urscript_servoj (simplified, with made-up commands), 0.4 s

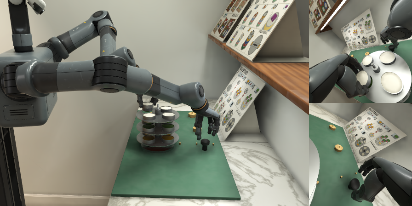R joints 91 49 -102 82 86 -31 29, 720 -100 82, 0 0 -100, 87 50 0, 56, tips 17 11 124, 27 83 124, 6 83 125, -13 40 67. L joints 114 48 -100 125 78 -86 130, 502 11 189, 0 0 -100, -87 -50 0, 43, tips 17 -16 123, 26 -76 124, 6 -76 124, -14 -43 57. Torso joints 651. Base. Camera 344 -1139 561, 15 94 -31, 99 -16 0
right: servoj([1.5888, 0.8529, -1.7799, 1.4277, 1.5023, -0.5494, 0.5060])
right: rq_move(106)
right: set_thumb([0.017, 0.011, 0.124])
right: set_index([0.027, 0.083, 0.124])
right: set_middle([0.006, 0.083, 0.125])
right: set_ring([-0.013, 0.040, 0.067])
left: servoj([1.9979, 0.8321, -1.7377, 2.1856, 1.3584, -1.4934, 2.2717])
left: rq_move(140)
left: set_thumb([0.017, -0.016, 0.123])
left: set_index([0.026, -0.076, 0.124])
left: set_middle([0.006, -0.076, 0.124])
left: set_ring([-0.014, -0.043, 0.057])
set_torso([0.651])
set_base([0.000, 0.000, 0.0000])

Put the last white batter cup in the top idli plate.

right: servoj([1.5889, 0.8534, -1.7801, 1.4285, 1.5017, -0.5493, 0.5067])
right: set_thumb([0.017, 0.010, 0.124])
right: set_index([0.026, 0.083, 0.124])
right: set_middle([0.006, 0.084, 0.125])
right: set_ring([-0.013, 0.040, 0.066])
left: servoj([1.9719, 0.8216, -1.7533, 2.1834, 1.3312, -1.4792, 2.2851])
left: rq_move(179)
left: set_thumb([0.018, -0.037, 0.120])
left: set_index([0.025, -0.065, 0.122])
left: set_middle([0.006, -0.066, 0.122])
left: set_ring([-0.013, -0.043, 0.056])
set_base([0.000, 0.000, -0.0001])
